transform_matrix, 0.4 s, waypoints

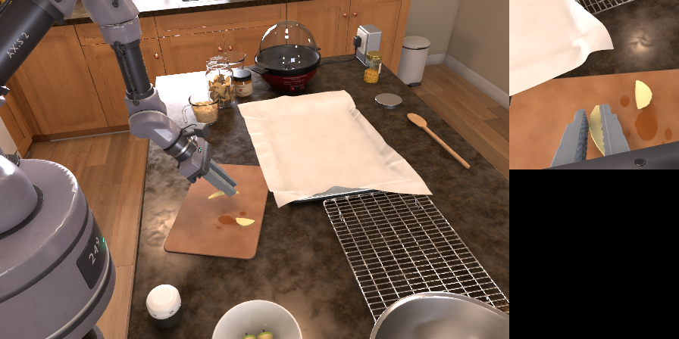R 459 157 55, 60 -9 -79, -15 -99 0, 18. Camera 439 -565 676, 9 78 -62, 99 -16 -5
matrix: 0.785 -0.150 0.601 0.459 -0.120 -0.989 -0.091 0.157 0.608 0.000 -0.794 0.055; gripper: 0.018

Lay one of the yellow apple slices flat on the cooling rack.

matrix: 0.773 -0.201 0.602 0.518 -0.193 -0.978 -0.077 0.117 0.605 -0.057 -0.795 0.099; gripper: 0.017
